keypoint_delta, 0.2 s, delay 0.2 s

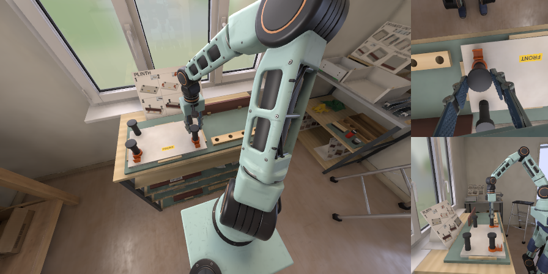R -57 529 477, 0 100 1, -90 0 -43, 50. Base. Head -17 52. Camera 676, 0 79 62, 100 0 0

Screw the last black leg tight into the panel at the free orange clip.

R502501501487501444508500556 B500500500
